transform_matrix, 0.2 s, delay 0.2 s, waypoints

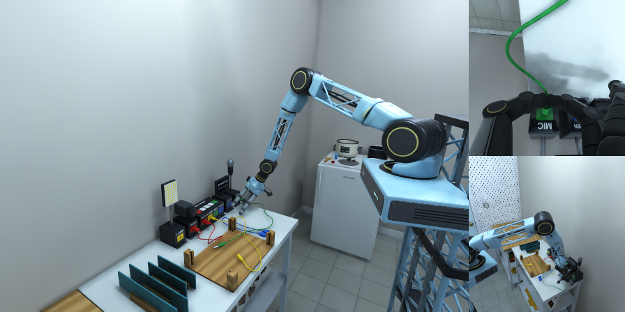R 696 -391 33, 45 -7 -89, 23 97 4, 0, tips 0 -10 157, 30 116 164, 0 7 159, -30 116 164. Camera 382 920 710, 27 -92 -28, -96 -29 1
matrix: -0.864 0.230 0.448 0.696 0.223 0.972 -0.070 -0.391 -0.452 0.040 -0.891 0.033; gripper: 0.000; thumb: 0.000 -0.010 0.157; index: 0.030 0.116 0.164; middle: 0.000 0.007 0.159; ring: -0.030 0.116 0.164

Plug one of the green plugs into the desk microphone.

matrix: -0.863 0.238 0.445 0.702 0.227 0.971 -0.078 -0.395 -0.451 0.033 -0.892 0.034; thumb: 0.000 0.009 0.142; index: 0.030 0.098 0.175; middle: 0.000 -0.025 0.133; ring: -0.030 0.099 0.175
